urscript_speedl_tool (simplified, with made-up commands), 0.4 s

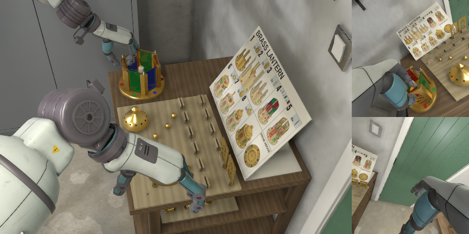R -22 681 405, 0 100 -1, 99 0 -13, 119, tips 21 -14 152, 30 130 154, 6 130 155. L -167 978 1112, 8 100 4, -98 9 -20, 23, tips 21 -36 153, 29 -80 154, 6 -80 154. Base. Camera 1109, 1 75 66, 100 -2 0

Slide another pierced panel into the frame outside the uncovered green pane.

right: speedl(in_tool([0.000, 0.000, 0.000, 0.00, 0.00, 0.00]), a=5)
right: rq_move(0)
right: set_thumb([0.000, 0.000, 0.000])
right: set_index([0.000, 0.000, 0.000])
right: set_middle([0.000, 0.000, 0.000])
left: speedl(in_tool([0.000, -0.006, -0.040, 0.00, 0.00, 0.00]), a=5)
left: rq_move(206)
left: set_thumb([0.000, 0.000, 0.000])
left: set_index([0.000, 0.000, 0.000])
left: set_middle([0.000, 0.000, 0.000])
set_base([0.000, 0.000, 0.000])
